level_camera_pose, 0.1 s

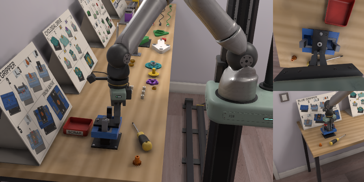R -38 675 1298, 0 100 0, -10 0 100, 7. Camera 765, 2 40 92, 100 -4 0
R491669575500600500490500600007

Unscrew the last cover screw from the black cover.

R491669575500600500497500600017
